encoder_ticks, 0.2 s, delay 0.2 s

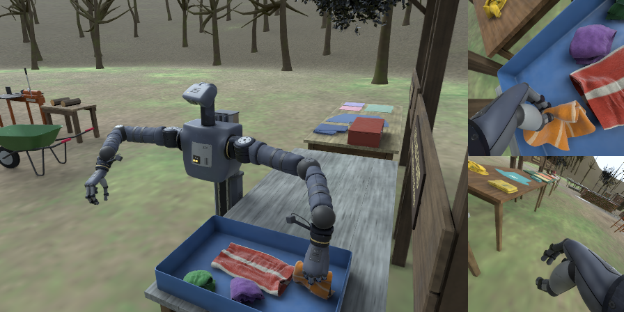R joints 92 79 -94 121 66 -49 56, 516 -284 962, 8 26 -96, 100 1 9, 34, tips 15 22 124, 24 71 125, 6 71 125, -10 40 66, -22 39 60. L joints 77 82 -83 59 97 -70 -21, 434 674 884, -38 -3 -93, -92 -5 38, 0, tips 16 -39 125, 23 -50 126, 6 -49 126, -10 -43 56, -22 -42 51. Torso joints 649. Base. Camera 1266 896 1616, -80 -49 -34, -52 86 -2
3094,2943,973,3428,2795,1495,2685,34,15,22,124,24,71,125,6,71,125,-10,40,66,-22,39,60,2922,2981,1104,2719,3154,1250,1810,0,16,-39,125,23,-50,126,6,-49,126,-10,-43,56,-22,-42,51,649,0,0,2048

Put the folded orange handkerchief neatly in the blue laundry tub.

3090,2943,970,3428,2787,1501,2688,35,15,21,125,24,71,125,6,71,125,-10,40,66,-21,39,60,2901,2883,1087,2590,3180,1288,1768,1,20,-78,102,18,-31,116,4,-30,114,-10,-43,56,-21,-41,52,652,0,0,2048
